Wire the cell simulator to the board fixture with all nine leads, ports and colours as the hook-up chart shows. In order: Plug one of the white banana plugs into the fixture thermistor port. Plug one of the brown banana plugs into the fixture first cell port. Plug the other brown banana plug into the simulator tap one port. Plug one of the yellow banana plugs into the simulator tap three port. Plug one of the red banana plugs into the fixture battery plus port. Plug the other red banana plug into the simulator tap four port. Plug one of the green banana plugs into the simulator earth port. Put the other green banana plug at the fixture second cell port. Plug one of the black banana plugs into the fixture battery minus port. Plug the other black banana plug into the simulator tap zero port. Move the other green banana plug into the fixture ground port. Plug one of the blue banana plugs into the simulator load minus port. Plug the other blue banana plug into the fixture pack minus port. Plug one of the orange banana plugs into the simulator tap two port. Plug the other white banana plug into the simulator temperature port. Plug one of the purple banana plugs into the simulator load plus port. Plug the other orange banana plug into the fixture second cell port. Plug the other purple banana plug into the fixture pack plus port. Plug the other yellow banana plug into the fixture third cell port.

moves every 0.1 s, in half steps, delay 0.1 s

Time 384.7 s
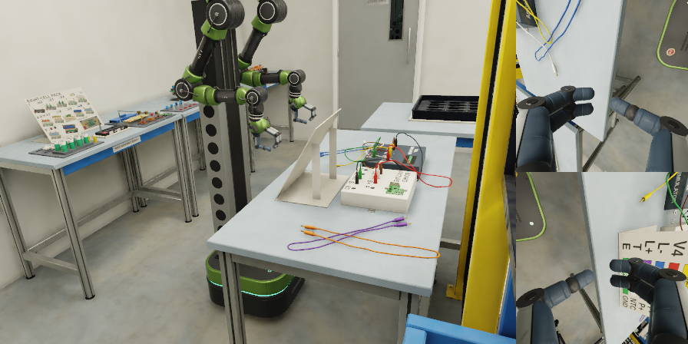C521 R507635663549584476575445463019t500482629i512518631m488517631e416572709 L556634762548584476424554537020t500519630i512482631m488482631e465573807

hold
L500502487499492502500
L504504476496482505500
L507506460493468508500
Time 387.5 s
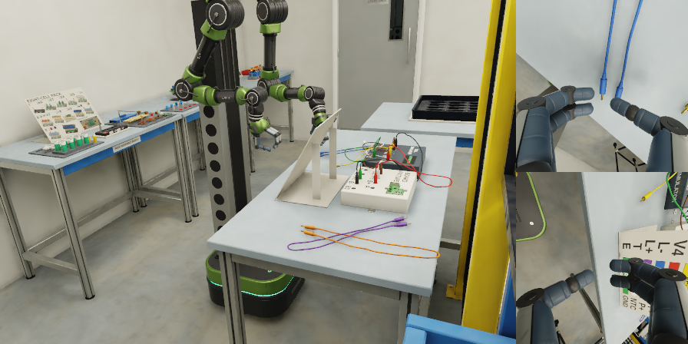C521 R507635663549584476575445463019t500482629i512518631m488517631e416572709 L562648708495600500533502406020t500519630i512482631m488482631e507591794

hold
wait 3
L501500503
hold
hold
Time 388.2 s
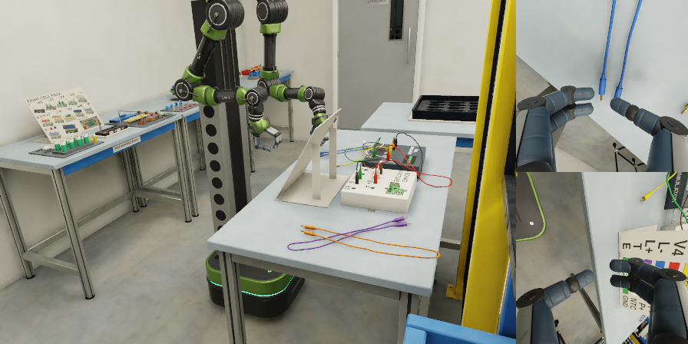C521 R507635663549584476575445463019t500482629i512518631m488517631e416572709 L562648708495600500533502406020t500519630i512482631m488482631e507591794

hold
L503520503
L505540504
L507552504
L505548504499500502500
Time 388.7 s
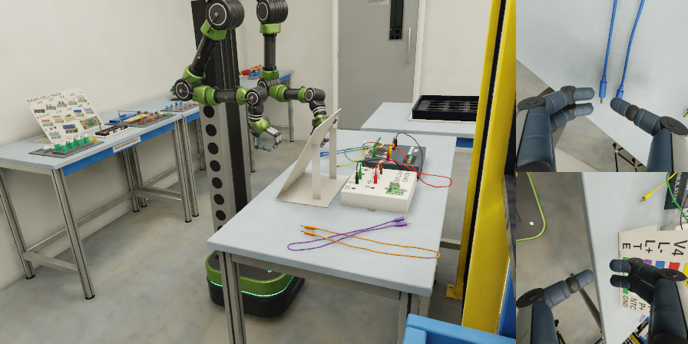C521 R507635663549584476575445463019t500482629i512518631m488517631e416572709 L562651708495600500533502406020t500519630i512482631m488482631e507591794

L503540503
L501532503
L499526502
L499520502
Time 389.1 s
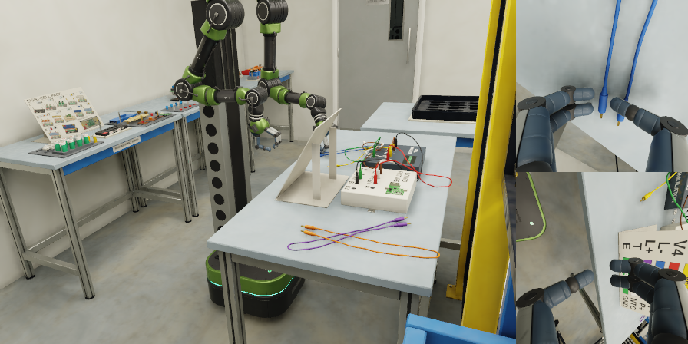C521 R507635663549584476575445463019t500482629i512518631m488517631e416572709 L563659709494600500533502406020t500519630i512482631m488482631e508591793

L499514502
hold
hold
L499510504502500501500
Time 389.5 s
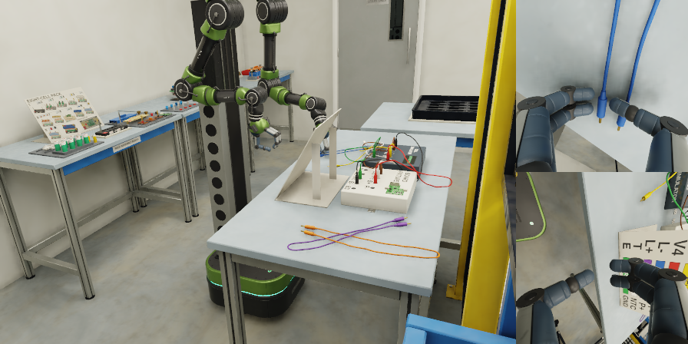C521 R507635663549584476575445463019t500482629i512518631m488517631e416572709 L563660709494600499533501406019t500518628i512482630m488482631e508591792

hold
Lt500502502
L499508504t500502503
L499502504
L499496504
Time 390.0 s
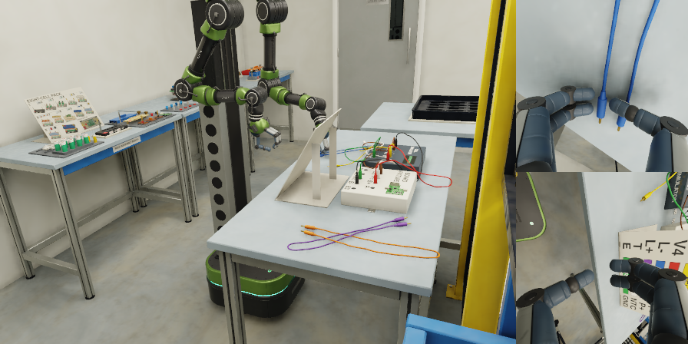C521 R507635663549584476575445463019t500482629i512518631m488517631e416572709 L563661708495600499533501406018t500518628i512482630m488482631e508591792

L497496503t500503503
hold
L496506501
L496512501
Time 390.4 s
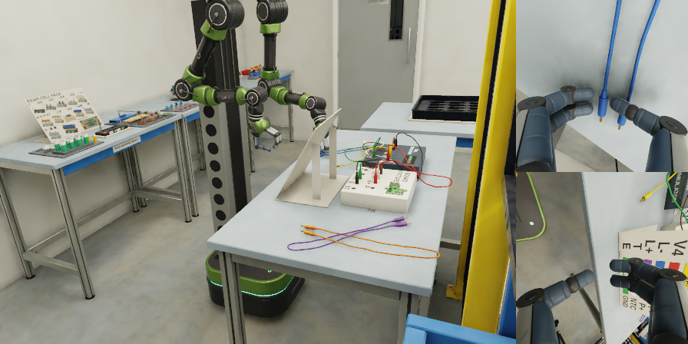C521 R507635663549584476575445463019t500482629i512518631m488517631e416572709 L563660709494600500533502406020t500519630i512482631m488482631e508591793

L497514501
hold
hold
hold
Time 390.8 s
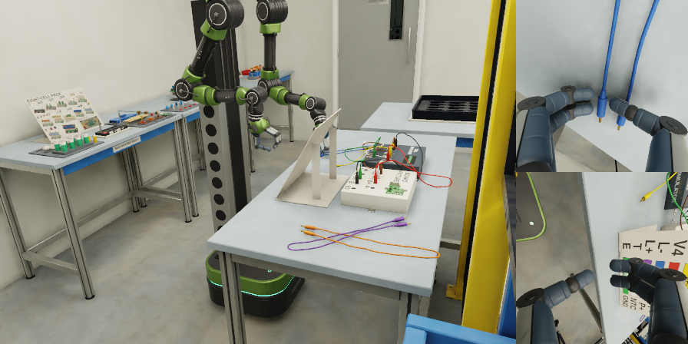C521 R507635663549584476575445463019t500482629i512518631m488517631e416572709 L563660708495600499533501406018t500518629i512482631m488482631e508591793

Lt500496501i500505500m500505500
hold
Lt500496501i500505500m500505500
Lt500496501i500505500m500505500
Lt500497501i500505500m500505500
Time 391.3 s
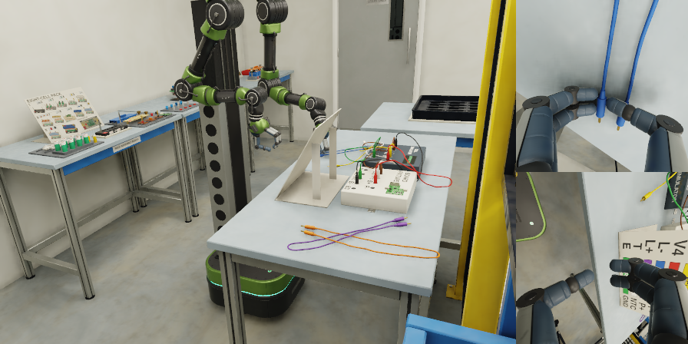C521 R507635663549584476575445463019t500482629i512518631m488517631e416572709 L563661708495600499533501406010t500513628i512487630m488486631e508591793

Lt500502501i500505500m500500499
Lt500499499i500501499m500502498
Lt500495498i500503498m500504497
Lt500492496i500504497m500507497
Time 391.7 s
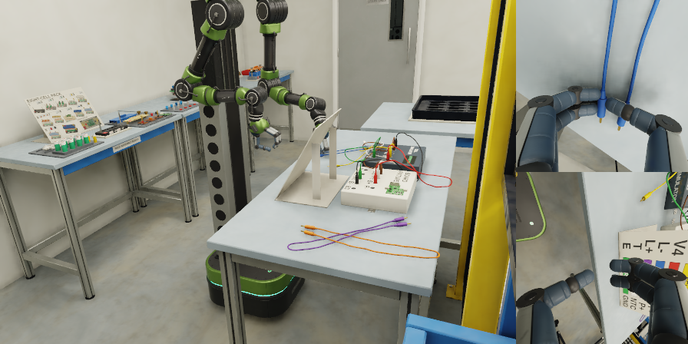C521 R507635663549584476575445463019t500482629i512518631m488517631e416572709 L563661709495600499533501406007t500513628i512490630m488488630e508591793

hold
hold
L497506503
Li500505498
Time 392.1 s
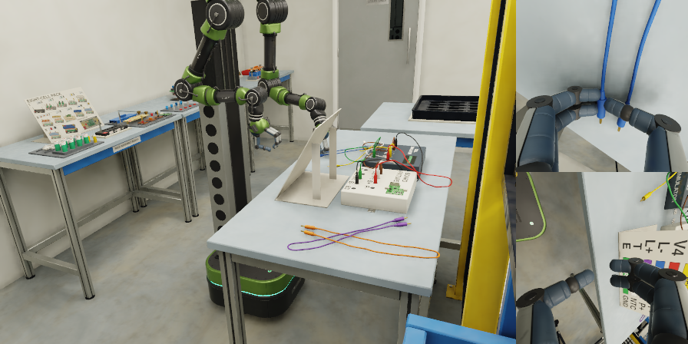C521 R507635663549584476575445463019t500482629i512518631m488517631e416572709 L563661709494600500533501406005t500511627i512490629m488489630e508591792

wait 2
L499490504
L501470503
L510434501
L520404498501502498500
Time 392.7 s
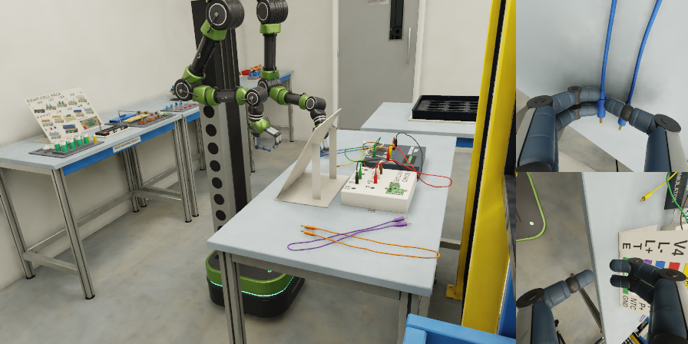C521 R507635663549584476575445463019t500482629i512518631m488517631e416572709 L563659709494600500533502406005t500511627i512490630m488489630e508591793

L533386496499504491500
L548384495499508485500
L564388492497512478500
L580392489495516471500
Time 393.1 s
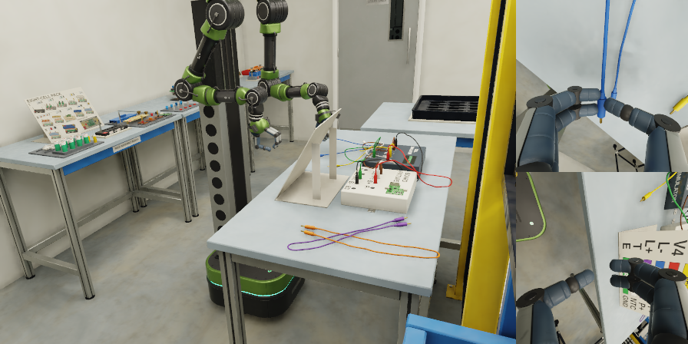C521 R507635663549584476575445463019t500482629i512518631m488517631e416572709 L568642708498600499531500405005t500511627i512490630m488489630e508591792

L591398487493520464500
L599400487493522459500
L604400487493522458500
L608398486493522458500
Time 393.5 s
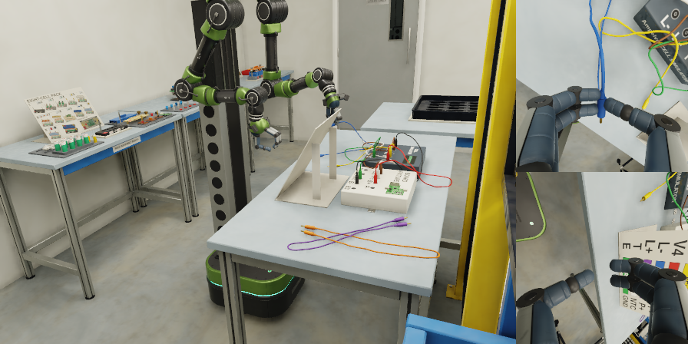C521 R507635663549584476575445463019t500482629i512518631m488517631e416572709 L583624706517598495519491402005t500511627i512490630m488489630e512592786

L610396487491524457500
L612398487492524455500
L611404485492524455500
L610412480491524453500
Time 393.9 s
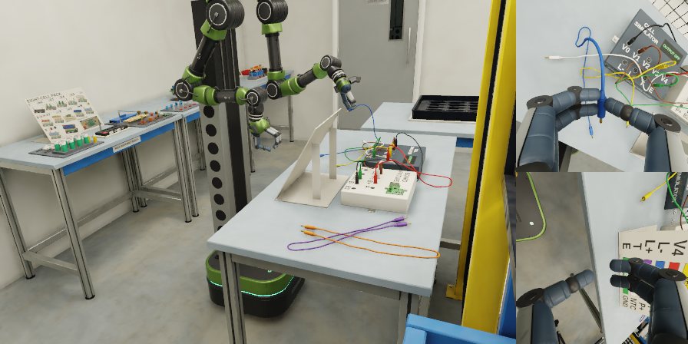C521 R507635663549584476575445463019t500482629i512518631m488517631e416572709 L603606704540590486502484401005t500511627i512490630m488489630e519592780

L610426476490526450500
L608442473489528446500
L606466468489532439500
L602490461488534435500
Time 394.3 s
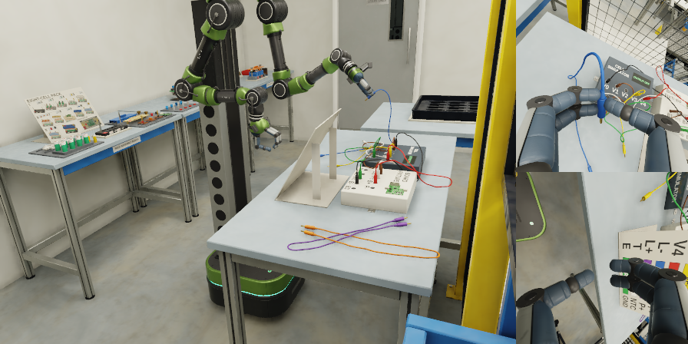C521 R507635663549584476575445463019t500482629i512518631m488517631e416572709 L623592699561574474482481404005t500511627i512490630m488489630e527591774

L594518454488538430500
L583542450486538430500
L558568448487536432500
L530586449488532437500
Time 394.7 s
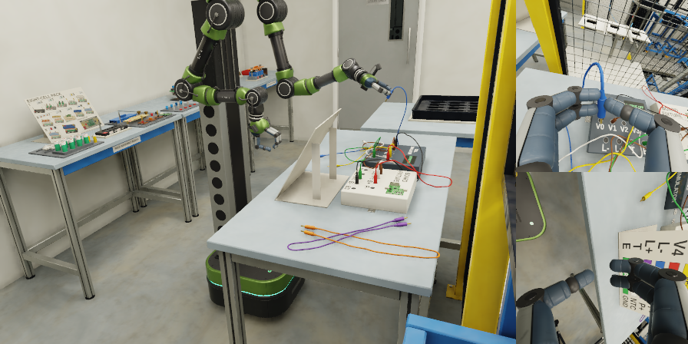C521 R507635663549584476575445463019t500482629i512518631m488517631e416572709 L640592691577544454454487412005t500511627i512490630m488489630e532590773

L490602454488526447500
L462612462491522459500
L450618473494514473500
L455616483498508482500
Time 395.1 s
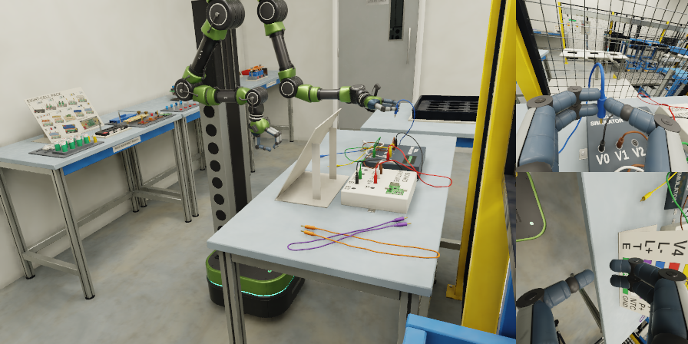C521 R507635663549584476575445463019t500482629i512518631m488517631e416572709 L642608682578515439438499421005t500511627i512490630m488489630e535589772

L472596490
L486568497
L496536499
hold
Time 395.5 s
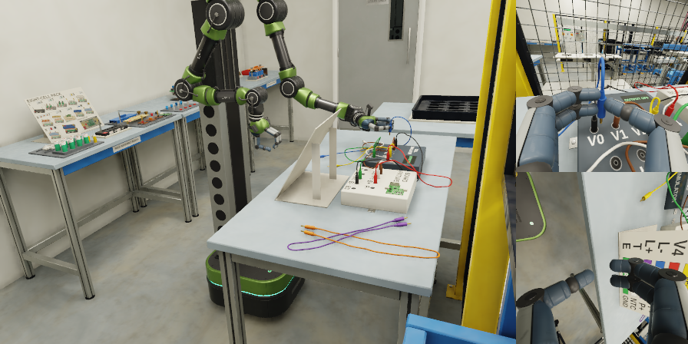C521 R507635663549584476575445463019t500482629i512518631m488517631e416572709 L637625680576508436436503424005t500511627i512490630m488489630e536589770

hold
L497500501
hold
hold
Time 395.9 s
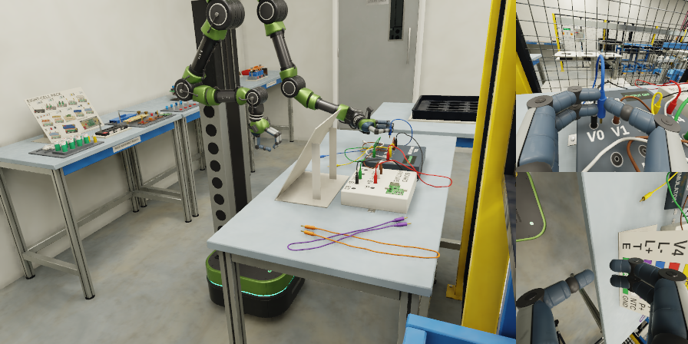C521 R507635663549584476575445463019t500482629i512518631m488517631e416572709 L637628680576508436435504424005t500511627i512490630m488489630e537588769

hold
L497504501t500493496i500506497m500507496
L497510503500502500500t500492496i500507497
L494522504501502498500m500508496
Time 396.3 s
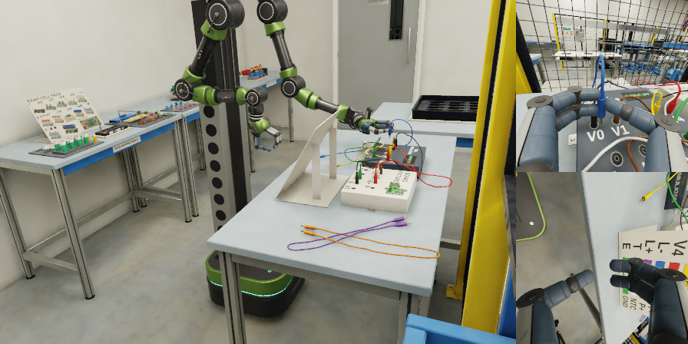C521 R507635663549584476575445463019t500482629i512518631m488517631e416572709 L637628680576508436435504424005t500511627i512490630m488489630e537588769

L492530506501502496500
L485538508i500507496
L478536507t500492495
L469528511
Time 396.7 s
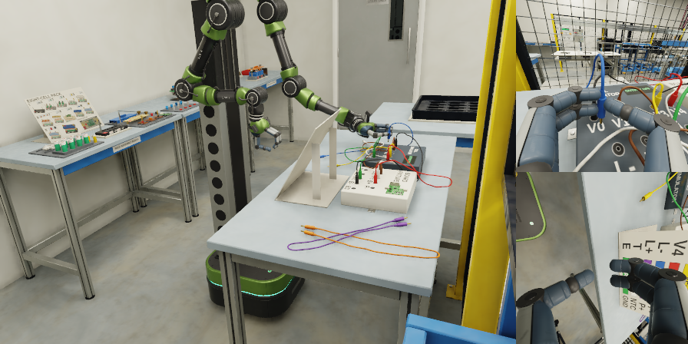C521 R507635663549584476575445463019t500482629i512518631m488517631e416572709 L635633680576508435435505424004t500511627i512490630m488489630e538588769

L462516512
L456504517
L451496519
L451494519
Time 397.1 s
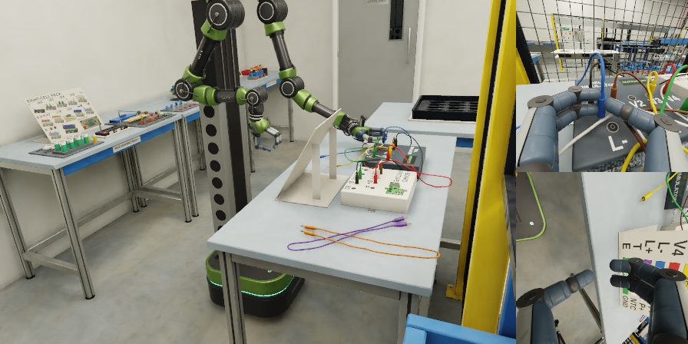C521 R507636663549584476575445463019t500482629i512518631m488517631e416572709 L630637682576508435435505424004t500511627i512490630m488489630e534589771

L451494519
L454496518
L458498517
L468500512
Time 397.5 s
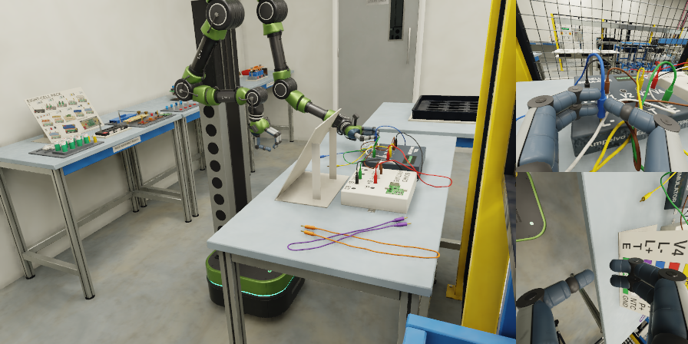C521 R507635663549584476575445463019t500482629i512518631m488517631e416572709 L621636685576508435435505424004t500511627i512490630m488489630e526591776

L478500507
L491500501
L504500495
L520498484
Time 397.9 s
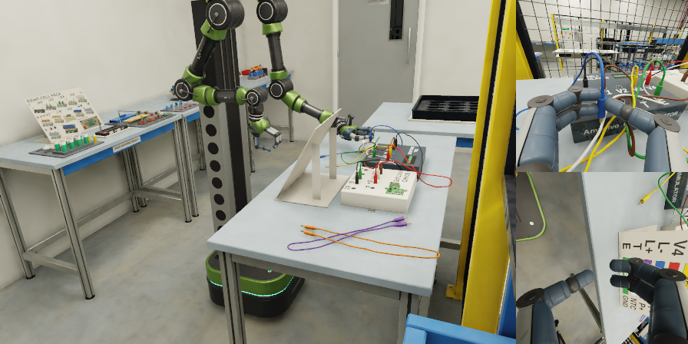C521 R507635663549584476575445463019t500482629i512518631m488517631e416572709 L617636687576508435435505424004t500511627i512490630m488489630e522591778

L534496476
L543496468
L541496467
L532496473
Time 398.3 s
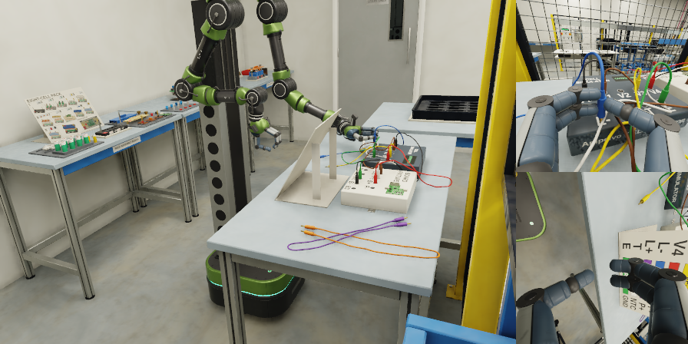C521 R507635663549584476575445463019t500482629i512518631m488517631e416572709 L622636683576507435435505424004t500511627i512490630m488489630e527591775

L520496484
L511498493
hold
hold
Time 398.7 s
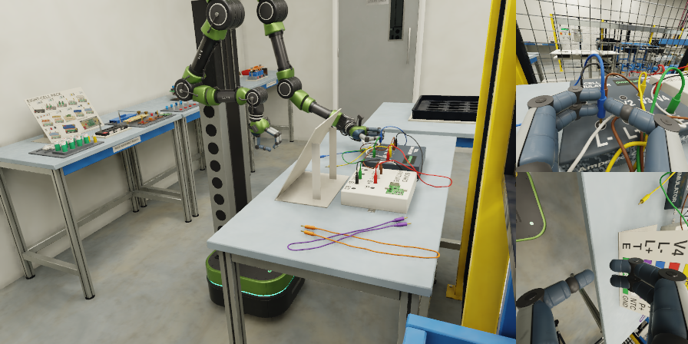C521 R507636663549584476575445463019t500482629i512518631m488517631e416572709 L627635679576508435435505424004t500511627i512490630m488489630e532590771

hold
hold
hold
hold
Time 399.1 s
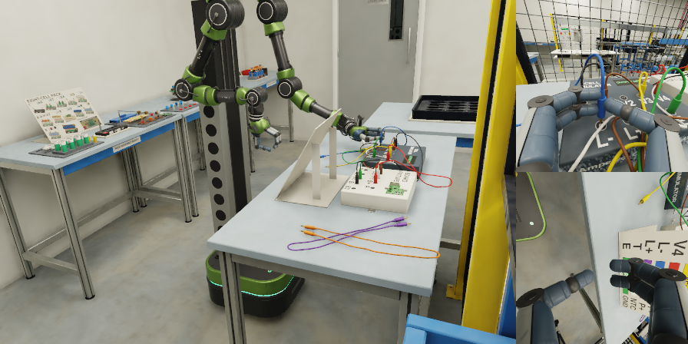C521 R507635663549584476575445463019t500482629i512518631m488517631e416572709 L627635679576508435435505424004t500511627i512490630m488489630e533590771

hold
hold
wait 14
L498498499499500497500
L498502499496500494500
